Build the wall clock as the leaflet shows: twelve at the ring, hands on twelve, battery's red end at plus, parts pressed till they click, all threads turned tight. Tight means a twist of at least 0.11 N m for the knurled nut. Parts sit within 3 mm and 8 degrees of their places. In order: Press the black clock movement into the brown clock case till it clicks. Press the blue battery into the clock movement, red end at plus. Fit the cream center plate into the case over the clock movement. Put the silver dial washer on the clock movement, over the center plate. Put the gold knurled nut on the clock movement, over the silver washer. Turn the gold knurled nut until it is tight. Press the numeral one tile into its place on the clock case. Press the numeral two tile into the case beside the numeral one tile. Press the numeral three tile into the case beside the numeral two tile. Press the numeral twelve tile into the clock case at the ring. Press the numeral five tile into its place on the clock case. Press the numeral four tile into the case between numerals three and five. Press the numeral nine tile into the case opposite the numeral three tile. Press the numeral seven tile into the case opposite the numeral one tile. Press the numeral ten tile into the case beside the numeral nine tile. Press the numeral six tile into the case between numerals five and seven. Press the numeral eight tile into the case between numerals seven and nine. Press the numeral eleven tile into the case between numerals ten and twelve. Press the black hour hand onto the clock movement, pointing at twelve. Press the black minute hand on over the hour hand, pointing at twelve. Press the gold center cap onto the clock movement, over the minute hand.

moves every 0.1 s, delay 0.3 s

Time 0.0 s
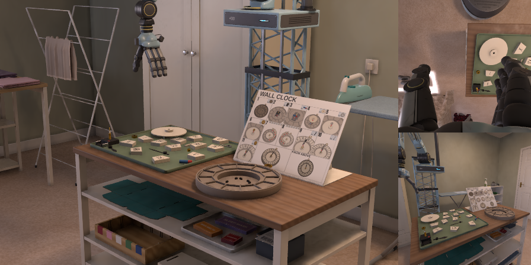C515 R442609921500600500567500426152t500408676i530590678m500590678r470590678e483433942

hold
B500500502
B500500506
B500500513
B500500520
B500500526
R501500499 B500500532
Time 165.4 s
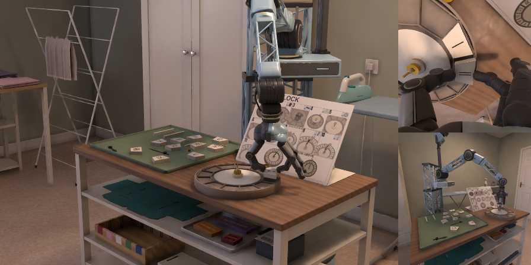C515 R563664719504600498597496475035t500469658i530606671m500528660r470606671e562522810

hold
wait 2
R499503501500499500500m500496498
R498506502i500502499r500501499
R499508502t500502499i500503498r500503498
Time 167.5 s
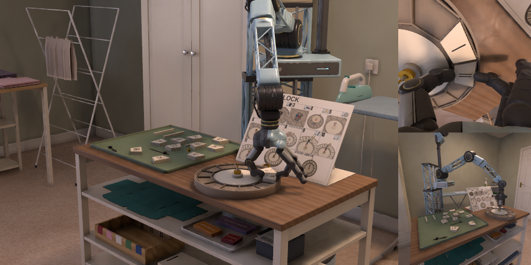C515 R563670720504600497597496476037t500469657i530614665m500529657r470614665e561525809

R500493500t500499500i500499501m500501500
R500490500t500498500i500500499m500501500r500502499
R499488501t500498501i500505496m500502501r500506496
R495488508t500498501i500509493m500502502r500507494
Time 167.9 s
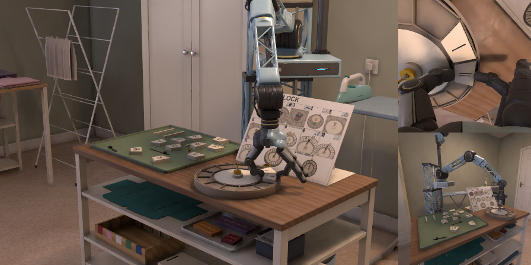C515 R563668720504600498597496476038t500468657i530615665m500529658r470614665e561524809

R490489518501502500500t500500501i500508493m500501502r500506494
R481492531501507500500i500505496r500505496
R473496542500512500500r500504497
R468499550500519500500i500505496
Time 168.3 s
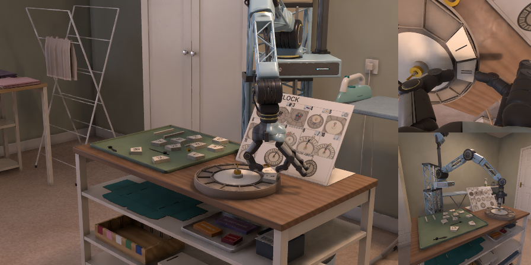C515 R561663723503600498597496474042t500466657i530622660m500531660r470620660e560518812

R467500552500526500500
R467501553501529500500i500502498
R467501554501529500500
R466501554501529500500
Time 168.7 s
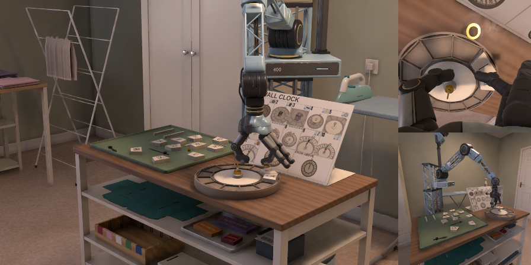C515 R548662744503600497586496449041t500467658i530624658m500531660r470625657e555506821

R467500553501528500500
R467500553501528500500
R467501554501529500500
R467501554501529500500
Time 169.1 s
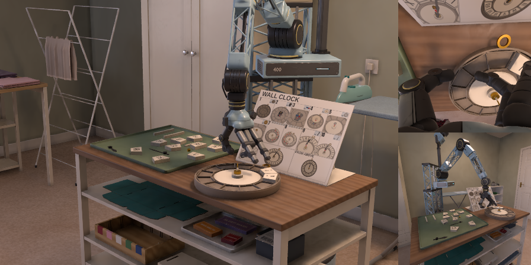C515 R533663767501600496555496417041t500467658i530624657m500531660r470624657e551496829

R467501553501528500500
R467501553501528500500
R467501553501529500500
R467500553501529500500
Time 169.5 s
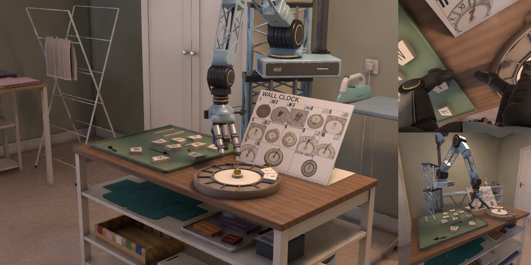C515 R519663790500600496514496401041t500467658i530624657m500531660r470624657e545491838

R467501553501528500500
R467501553501528500500
R467501553501529500500
R467501553501528500500
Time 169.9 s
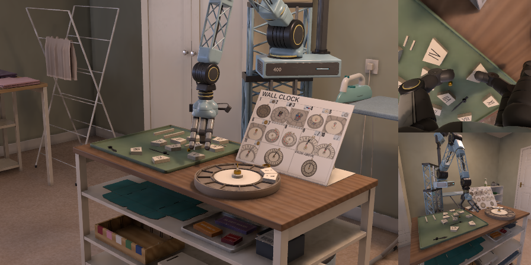C515 R505664814499600497471497404041t500467658i530624657m500531660r470624657e537488847

R467501553501525500500
R469503550500518500500
R472504545500511500500
R479506534501505500500e484505515
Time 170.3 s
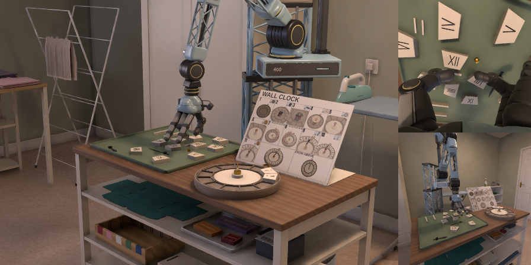C515 R490664837498600498434498425041t500467658i530624657m500531660r470624657e528487858

R487507521e490506507
R494506510
R498504504
hold
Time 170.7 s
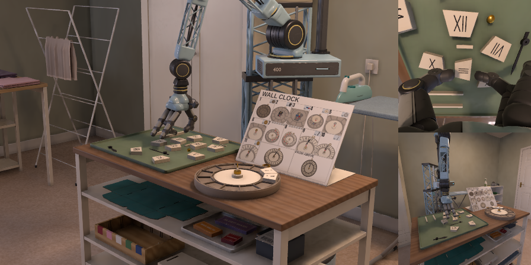C515 R481667852499600499427498432041t500467658i530624657m500531660r470624657e520489866

hold
R500500500
hold
hold
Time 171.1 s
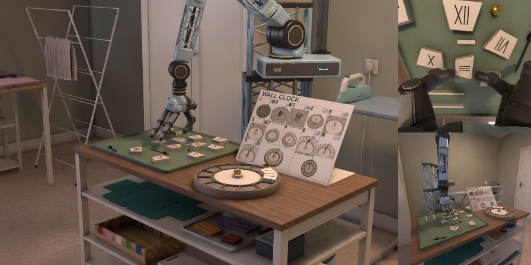C515 R480668853498600499427498432041t500467658i530624657m500531660r470624657e519490867

hold
R500506500
R500511500
R500512500
R500510500
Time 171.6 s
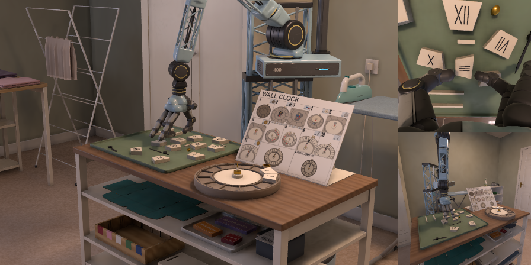C515 R480669853498600499427498432041t500467658i530624657m500531660r470624657e518491866

R500507500
R500504500
R501502500
hold
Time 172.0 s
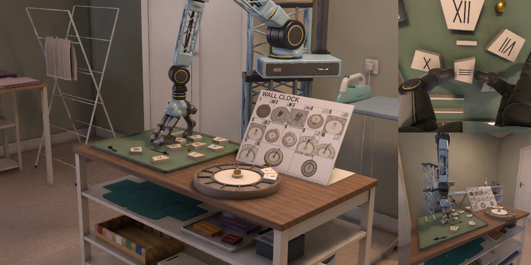C515 R480673853498600499427498432041t500467658i530624657m500531660r470624657e515494866

hold
Rt500502500m500498500
Rt500506500m500495500
hold
Rt500501500m500495500
Rm500498499
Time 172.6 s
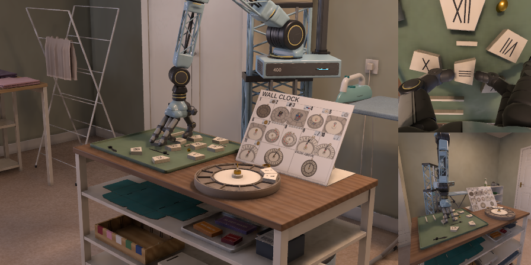C515 R480674853498600499427498432040t500467658i530624657m500530660r470624657e515495866

Ri500496503r500498502
Ri500494505r500497503
R500500500t500502499i500494505m500498499r500496503
R500499500i500495504r500497503
R500498500i500496503r500498502
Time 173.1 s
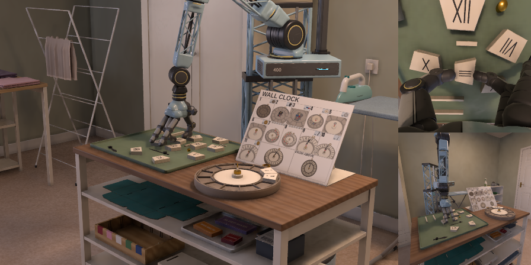C515 R480674853498600499427498432036t500469658i530621660m500528660r470623659e515495865

R500498500r500496503
Rr500498502
Ri500499501r500499500
hold
